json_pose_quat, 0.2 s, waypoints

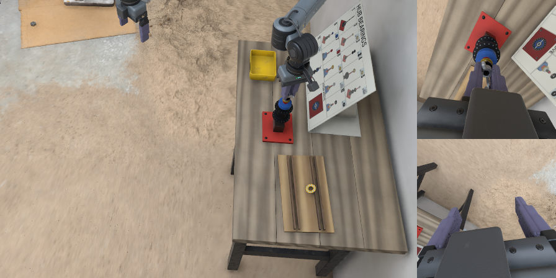R 578 -93 1096, 0 0 -100, 0 -100 0, 94. L 362 405 1023, 0 0 -100, -88 48 0, 17. Base. Camera 1227 813 2153, -41 -35 -84, -70 72 5
{"right": {"position": [0.578, -0.093, 1.096], "rotation": [0.000, 1.000, 0.000, 0.000], "gripper": 0.094}, "left": {"position": [0.362, 0.405, 1.023], "rotation": [0.000, -0.509, 0.860, 0.000], "gripper": 0.017}, "base": [0.000, 0.000, 0.000]}

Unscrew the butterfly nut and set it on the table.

{"right": {"position": [0.579, -0.093, 1.096]}, "left": {"position": [0.362, 0.405, 1.024], "rotation": [0.000, -0.508, 0.861, -0.001], "gripper": 0.000}}
